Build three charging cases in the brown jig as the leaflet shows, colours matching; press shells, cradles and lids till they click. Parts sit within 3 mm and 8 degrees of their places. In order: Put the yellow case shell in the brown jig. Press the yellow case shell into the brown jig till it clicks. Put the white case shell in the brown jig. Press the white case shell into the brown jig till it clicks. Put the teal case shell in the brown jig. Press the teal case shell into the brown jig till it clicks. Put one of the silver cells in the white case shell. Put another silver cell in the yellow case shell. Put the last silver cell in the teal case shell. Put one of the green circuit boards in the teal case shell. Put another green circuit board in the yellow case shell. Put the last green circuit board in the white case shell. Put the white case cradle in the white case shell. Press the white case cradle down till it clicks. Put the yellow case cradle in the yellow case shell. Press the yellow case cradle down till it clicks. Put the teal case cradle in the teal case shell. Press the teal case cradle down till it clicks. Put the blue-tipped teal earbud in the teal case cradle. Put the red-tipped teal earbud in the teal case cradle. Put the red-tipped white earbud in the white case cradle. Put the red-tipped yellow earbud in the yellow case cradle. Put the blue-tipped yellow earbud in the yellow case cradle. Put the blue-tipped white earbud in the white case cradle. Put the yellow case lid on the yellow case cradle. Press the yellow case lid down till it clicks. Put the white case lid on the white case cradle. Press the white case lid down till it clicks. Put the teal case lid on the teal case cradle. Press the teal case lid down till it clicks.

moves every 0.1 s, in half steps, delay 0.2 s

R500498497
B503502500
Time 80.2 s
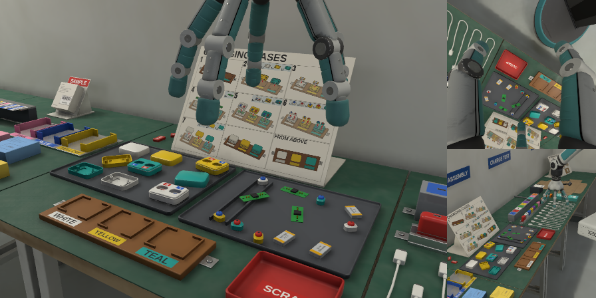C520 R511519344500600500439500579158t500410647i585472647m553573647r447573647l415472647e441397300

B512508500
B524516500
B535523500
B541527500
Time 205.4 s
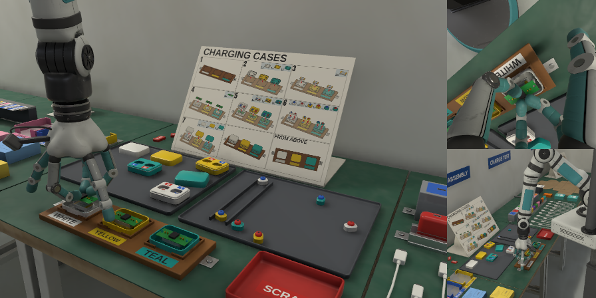C520 R438582409500600500551500586011t500487633i601467638m508511633r492511633l398467638e434421383

R500508500502502501500
R500510500
R501510498500500500500
R501508498
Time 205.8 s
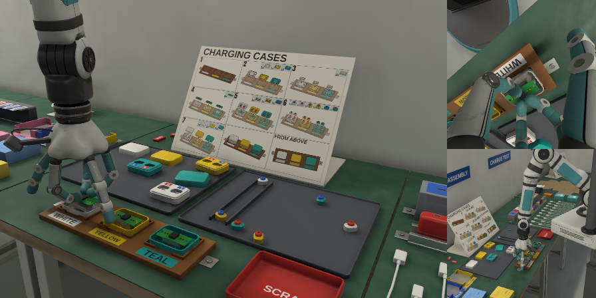C520 R438584409500600500552500586011t500487633i601467638m508511633r492511633l398467638e435423384

hold
R500500497
hold
hold
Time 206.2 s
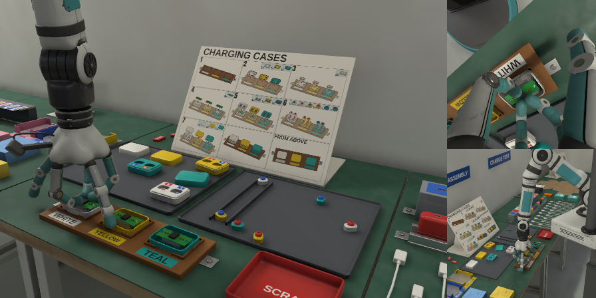C520 R438585409500600500551500586011t500487632i601467638m508511633r492511633l398467638e435424385

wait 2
Rt500501499r500499499
Rt500500499m500499500r500499500
Rt500499500m500501500r500501500
Rt500499500m501501500r499501500
Rt500498500m501502500r499502500
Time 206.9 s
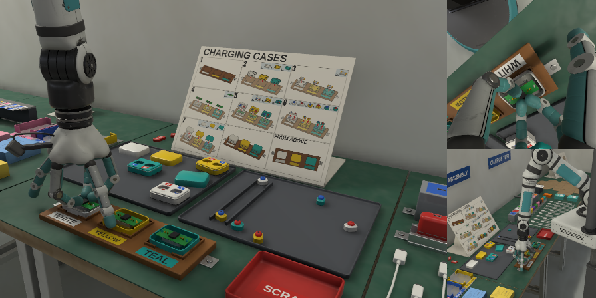C520 R438585409500600500551500586011t500487632i601467638m508511633r492511633l398467638e435424385

Rt500496500i504499498m502503500r498503500l496499498
Ri507498495l493498495
Ri508497494l492498494
Ri507498494
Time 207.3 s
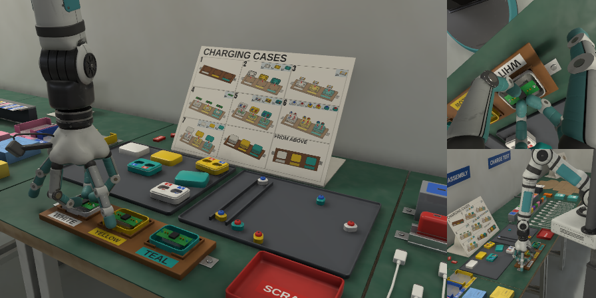C520 R438586409500600500551500586017t500484632i604466637m510513632r490513632l395466636e435424385

Ri505498496
Ri503499497l497499497
hold
Rl498499498
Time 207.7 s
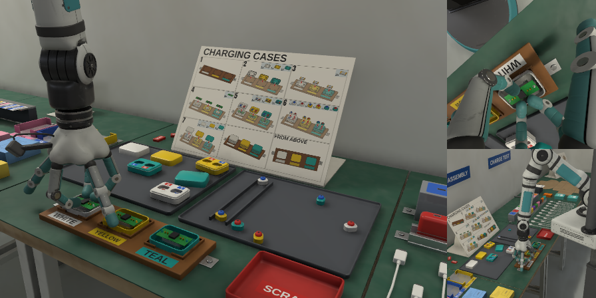C520 R438586409500600500551500586019t500482632i612464630m511514633r490514633l389464631e435424385

R498492499i504499496l497499497
R498480499i504499496
R500470497
R500468497i504499496
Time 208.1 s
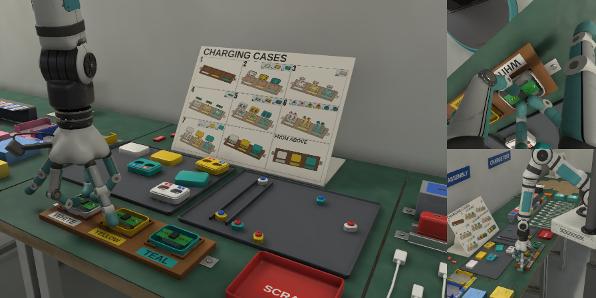C520 R438585409500600500551500586019t500482632i610464632m511514633r490514633l389464631e435423383

R500476497i504499496
R500488497
hold
hold
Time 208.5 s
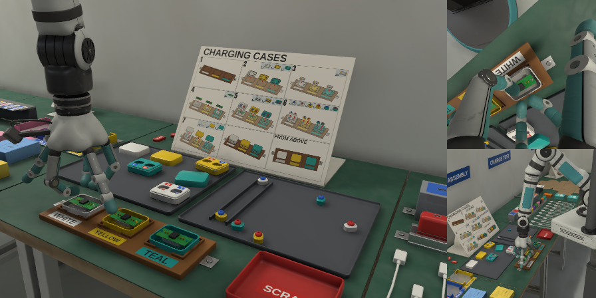C520 R438579409500600500551500586019t500482632i610465632m511514633r490514633l389464631e434419380

Rt500497503m501502503r498502503
Rt500482512m510514512r489515512
Rt500457518m526536518r474536518
Rt500442512m535548512r465548512
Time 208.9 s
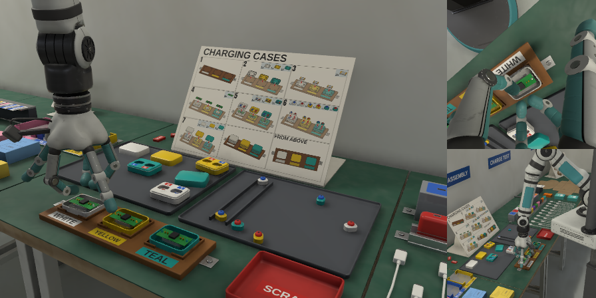C520 R438579409500600500551500586029t500477637i610465632m513518637r487518637l389464631e434419380

Rt500447501m531543501r469543501
Rt500469496m519527496r481527496
Rm509512496
hold
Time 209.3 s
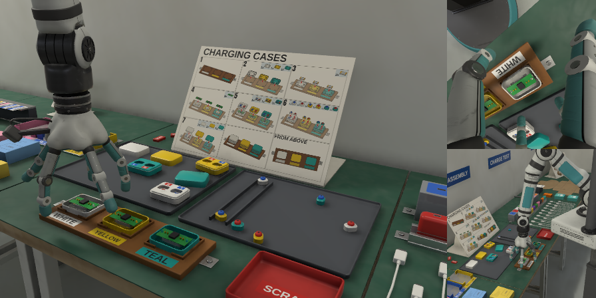C520 R438579409500600500551500586154t500413648i610465632m549568648r450568648l389464631e434419380

Rr499501499
R506496500t500508500i503499497m499498500r502497500
R515490505t500512500m496495500r504495500
R532486512t500511500m495493500r505493500
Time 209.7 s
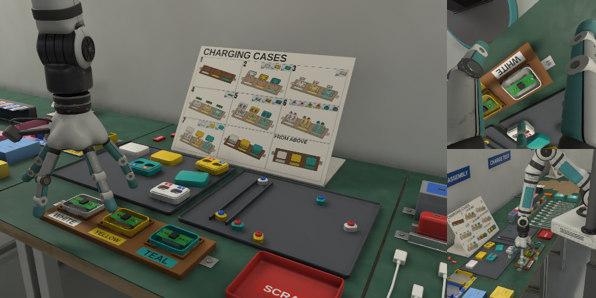C520 R438579409500600500551500586158t500412647i610465632m552572647r448572647l389464631e435419380

R552488519t500508499m494492499r506492499
R567492526500498500500t500506499m494492499r506492499
R576496531t500504500m494492500r506492500
R580498533501498498500t500504500m494492500r506492500
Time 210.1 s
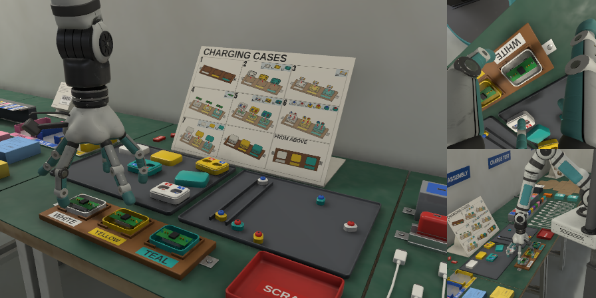C520 R449577414500600500551500586135t500426647i610464632m545561647r455561647l389464631e441419379

R582498531501498498500t500505500m493491500r506491500
R579500531500498500500t500507500m493490500r507491500
R573506529500498500500t500507500m493490500r507491500
R558512524t500508500m493491500r507491500
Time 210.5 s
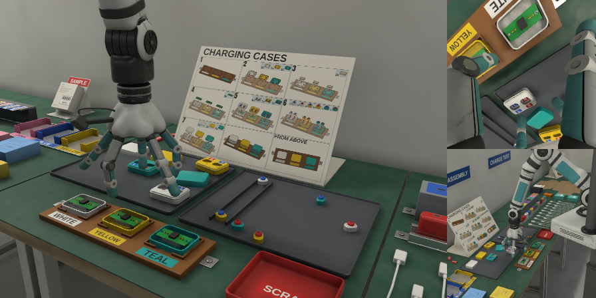C520 R466577421499600500549501587114t500432647i610464632m537551646r463551647l389464631e450423380

R538516514t500508500m493491500r507490500
R520512507t500508500m493491500r507490500
R507504501t500508500m497495500r506492500
Rt500509500m497496500r503496500
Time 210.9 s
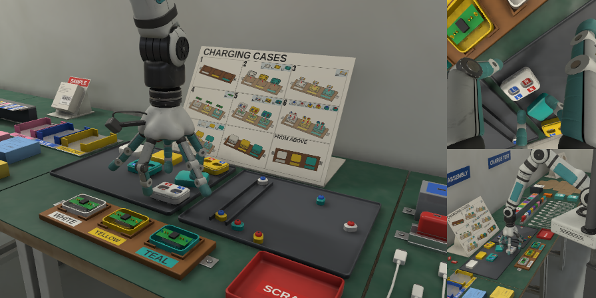C520 R476580426499600500549501587089t500442647i610464632m529540647r471540647l389464631e456428381

Rt500510500m498497500r502497500
Rt500506500m498497500
Rt500511497i501499499m493491497r507490497l500500499
Rt500501500i502499498m499499500r500499500l499499498
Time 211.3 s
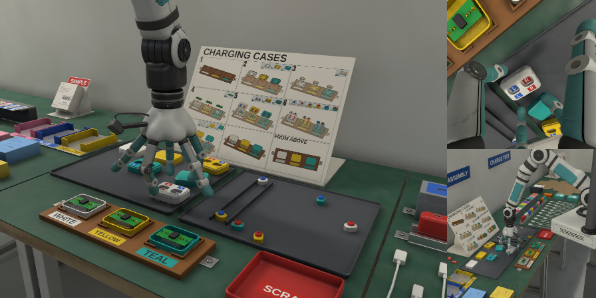C520 R476580425500600500549500587074t500453647i610464632m526536647r475535647l389464631e456428382

Rt500501500m500500501r499500500l498499498
Rt500499501i502499498m503503501r497504501
Ri502499498
Rm501501500
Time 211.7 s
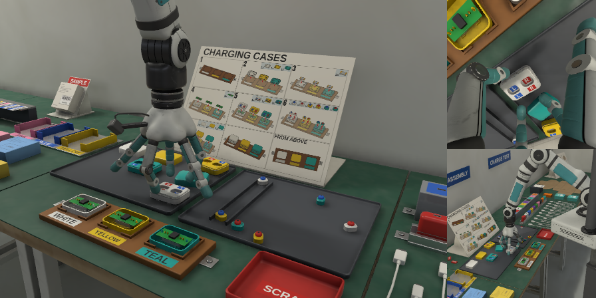C520 R476580425500600500549500587068t500456646i611464631m524534647r476533646l390464631e456428382

Ri501500499
hold
hold
Ri502500498
Ri502499498
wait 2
Ri501500499
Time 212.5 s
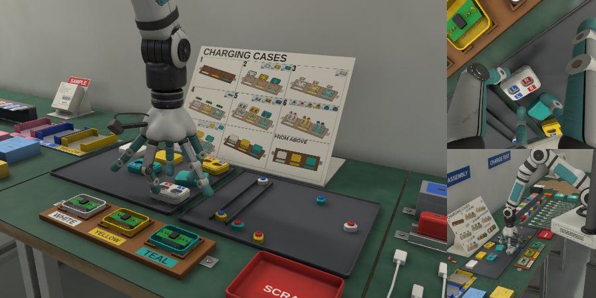C520 R476580425500600500549500587070t500457646i612463630m525535647r475534646l388463630e456428382

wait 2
R501506498
R503514497500502500500i502499498
R503520497
R501518498
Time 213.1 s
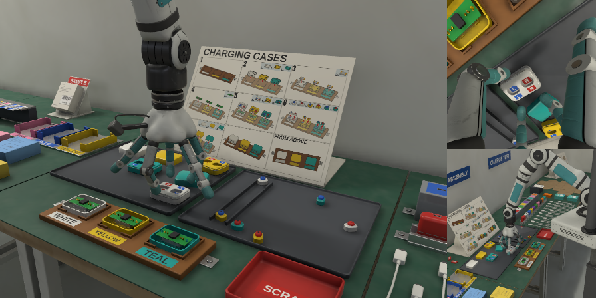C520 R476582425500600500549501587070t500457646i611464631m525535647r475534646l388463630e456429382

R498514499
R498508499
R500502497
hold
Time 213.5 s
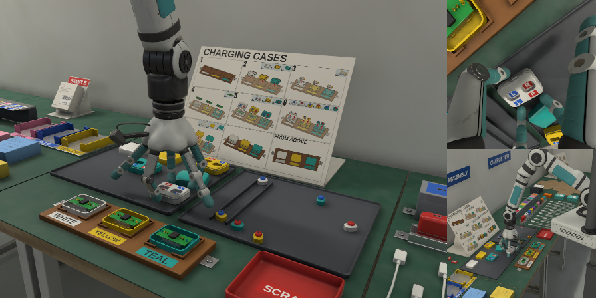C520 R476586426500600500550500587070t500457646i613463629m525535647r475534646l388463630e457432384

Rt500501500m499499500r501499500
Rt500504500m497496500r503496500
hold
Rt500504500m497496500r503496500
Rt500504500m497496500r503496500
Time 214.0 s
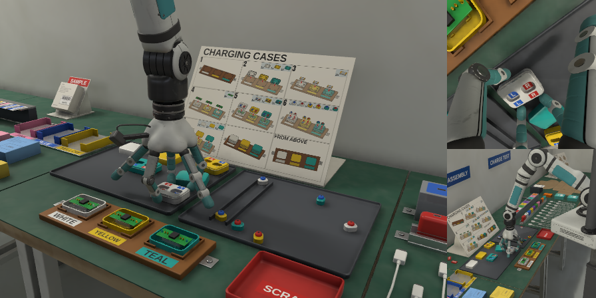C520 R476586425500600500550500587063t500460646i613463629m523532647r477532646l388463630e457432384

Rt500504500m497496500r503496500
Rt500504500m497496500r503496500
Rt500501500m499500500r500499500
Rt500503499i498501502m498498499r501498499l501500500
Ri496501503m499498499l502501502
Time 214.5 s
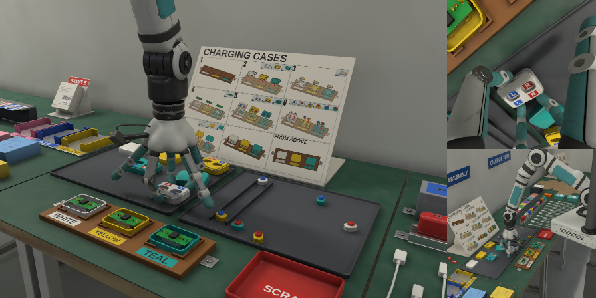C520 R476586425500600500550500587055t500463647i613463629m521528647r480528647l388463630e457432384

Rt500504499i495502504m498496499r502497499l503501503
Ri495502504l502501502
Ri494502504m499497499
hold
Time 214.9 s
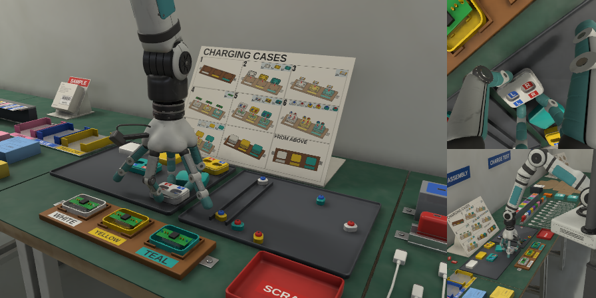C520 R476586425500600500550500587055t500463647i608465633m520528647r480528647l392465633e457432384

Ri496501503
R500496497
R500480497
R500464497
R495462496501492498500
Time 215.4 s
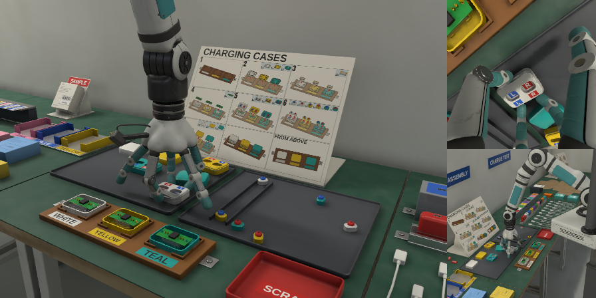C520 R476585425500600500550500587055t500463647i603467637m520528647r480528647l393465634e457431383

R491468495501482498500
R484474491500466500500
R478480489500450500500
R473488485500440500500
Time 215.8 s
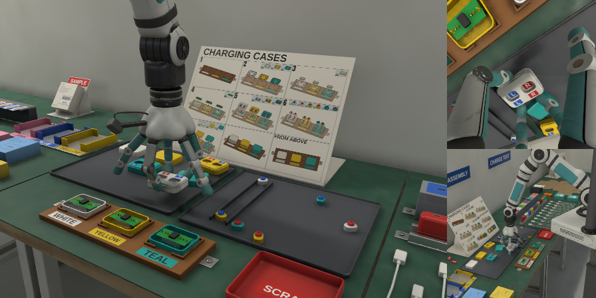C520 R475578425500600500541500591055t500463647i602467637m520528647r480528647l393465634e454425380

R472492486500434500500
R471496485499432502500
R471498485499434502500
R471498485500434500500
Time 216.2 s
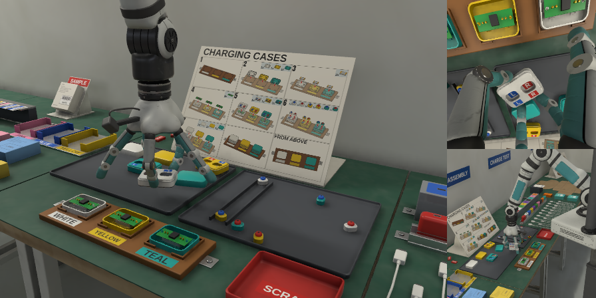C520 R469576422500600500496500600055t500463647i602467637m520528647r480528647l393465634e451422379

R471498485500432500500
R469498484500432500500
R470498482500434500500
R472498484502434501500
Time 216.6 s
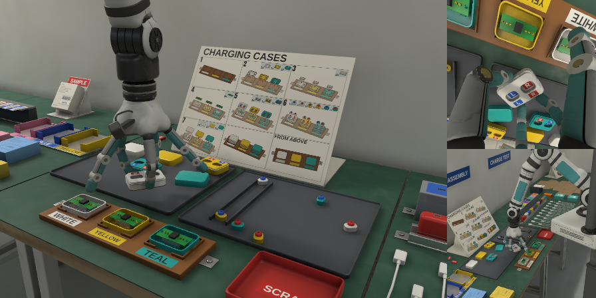C520 R463576420500600500448500585055t500463647i602467637m520528647r480528647l393465634e448421379

R472498486502432501500i499500501r501496499l501500501
R471498485500432500500
R471498485500434500500
R471498485500434500500
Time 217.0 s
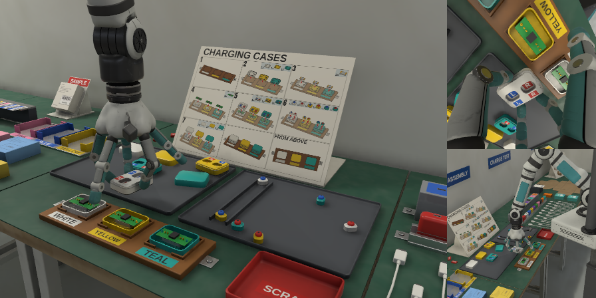C520 R456576417500600500413500549055t500463647i602467638m520528647r480528647l393465634e444419378

R470498482500432500500
R470498482500432500500
R471498485500434500500
R472498486500434500500m500497499r501497499
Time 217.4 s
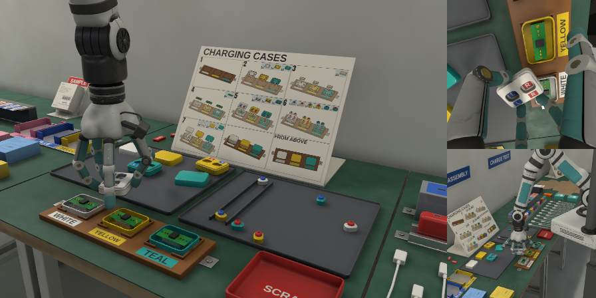C520 R450576414500600500400500500055t500463647i601467638m520528647r479527647l393465635e441418378

R471498485499432502500
R471498485500432503500
R471500485502434501500
R472504484500438500500
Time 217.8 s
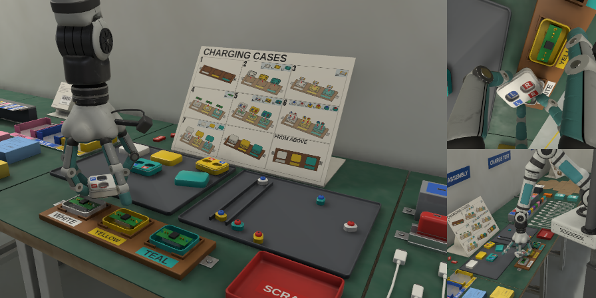C520 R444576411500600500412500452055t500463647i601467638m521528646r479527646l393465635e437417378

R475506486500444500500
R482508490500460500500
R491510492500474500500
R497506495
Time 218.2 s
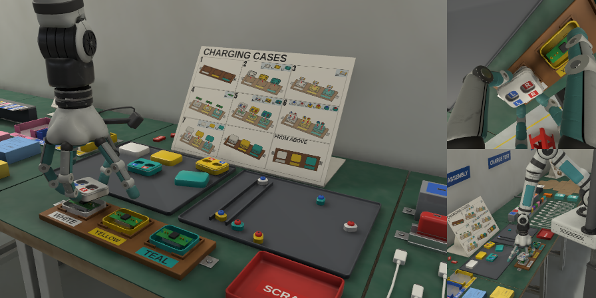C520 R438577409500600500442500419055t500463647i601467638m521528646r479527646l393465635e434417379

hold
R500498497502500501500
hold
hold
